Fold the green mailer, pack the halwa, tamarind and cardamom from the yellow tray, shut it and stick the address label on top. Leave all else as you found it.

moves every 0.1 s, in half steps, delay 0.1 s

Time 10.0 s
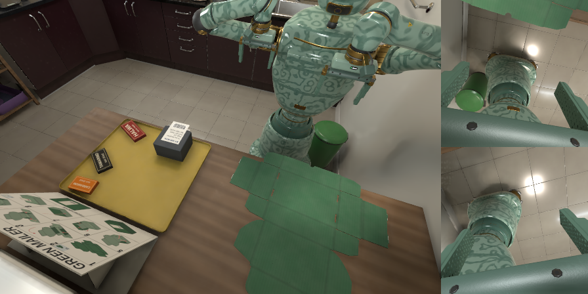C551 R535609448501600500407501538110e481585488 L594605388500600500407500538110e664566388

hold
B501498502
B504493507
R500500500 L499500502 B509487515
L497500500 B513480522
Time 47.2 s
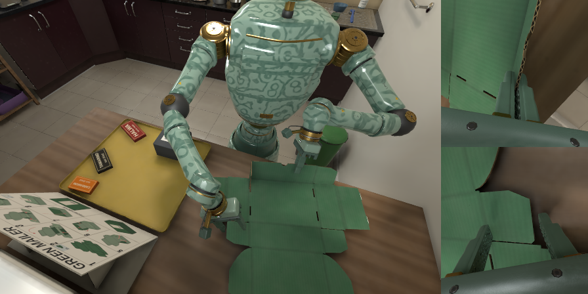C551 R515671304543589483410544504060e464612381 L569658350486590459507543590002e648618376

R528476500 L499548502
R534460499500500510500 L499552502
R550450499501502524500 L499538502
R575456496502502527500 L502520501
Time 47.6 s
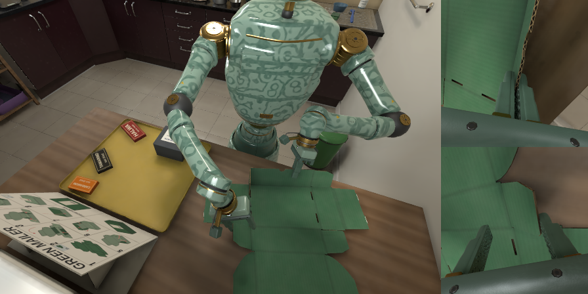C551 R522665303540590483409541504060e467610379 L569666350487590458507543590003e648623379

R589476494501502524500
R590504493501502518500
R583528495498500512500
R562548496498500499500
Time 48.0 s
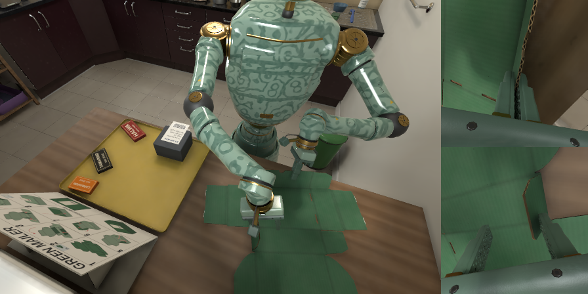C551 R539663302525595484404526506060e484603373 L569668351486590458507543590003e649625380

R535556498499500489500
R514538498
R500508500
R473454502500500510500
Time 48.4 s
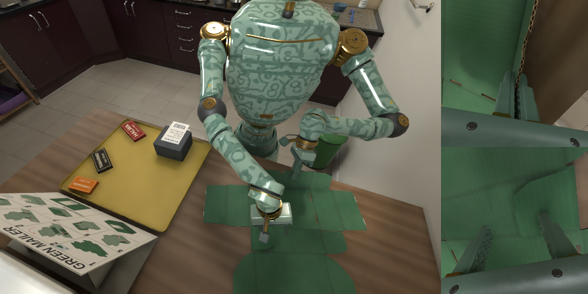C551 R546671302529594483405530506060e494608373 L569668351486590458507543590003e649625380

R442412505501502521500e450442488
R413406512502502520500e423438494
R392432523507500511500e404458508
R376468534513498500500
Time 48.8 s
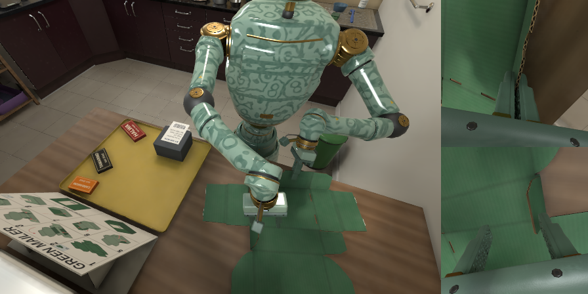C551 R534656304519597484402520507060e484600372 L569668351486590458507543590003e649625380

R373492544515498491500
R378512559513498487500 L500498500
R387520571509498482500 L500494500
R403530586503498477500 L499488502
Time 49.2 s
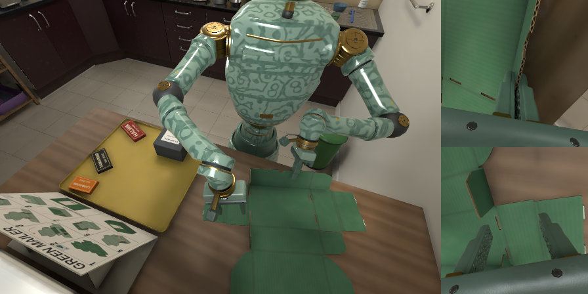C551 R509655313525597491403525507060e461599379 L569668350486590459507543590002e649625380

R422538594497500475500 L499482502
R445556579498500478500 L500474503498502499500
R467568553498500483500 L502470501
R504556527498500486500 L501476498
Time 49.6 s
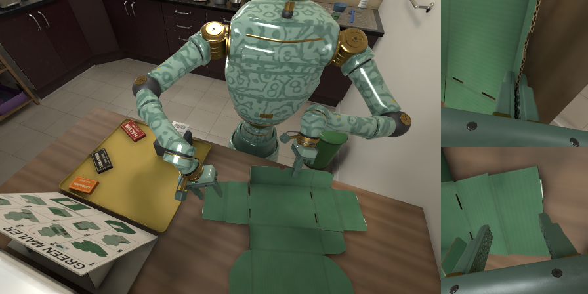C551 R494665329540591490409540506060e438606397 L569664351486590458508543590002e648623379

R531528509497500488500
R534490502497500488500 L500512500
R530460501497498488500 L499532502
R528440500498498490500 L496534502
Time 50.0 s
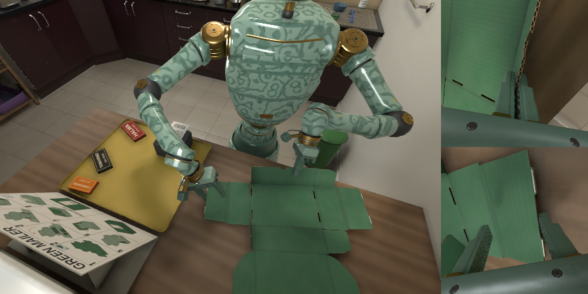C551 R498668331547587488412548505061e437611401 L569664350487590458508543590003e649621378

R537432499499500494500 L496524502
R558430498 L499514502
R581434495502500501500
R597452494502500507500e547470445
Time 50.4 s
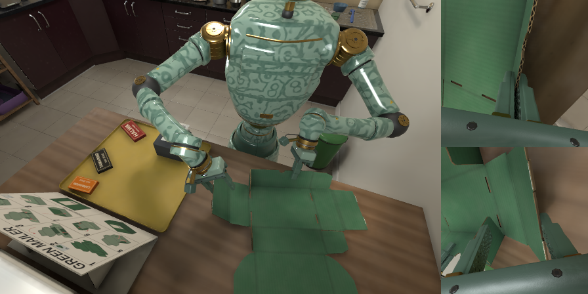C551 R507655330550586487414551505061e437607398 L569668350486590458508543590003e649624380

R607472494502500510500
R612490492503500515500
R609504492505500522500
R600516493507500526500
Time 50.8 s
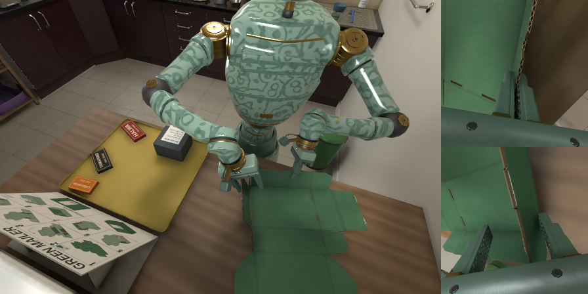C551 R529650329541591490409542506060e450602386 L569668350486590458507543590003e649624380

R579518494507500526500
R517482498505500522500
R458438505503498515500
R436412510500492513500
